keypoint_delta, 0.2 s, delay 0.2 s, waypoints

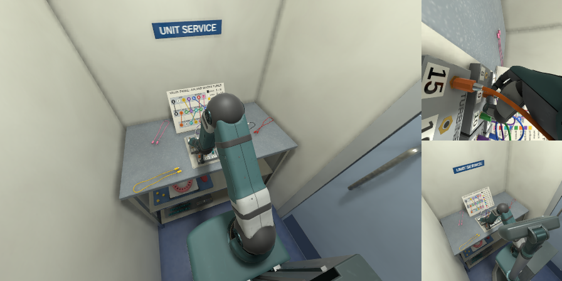R -75 696 619, 28 74 61, -89 -3 45, 1, tips 18 34 107, 19 55 109, 7 45 63. Base. Head -19 47. Camera 740, 0 73 68, 100 0 0

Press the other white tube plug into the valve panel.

R500498502504500498496500502t500496501i500503500m500500501 B499500500 E501500
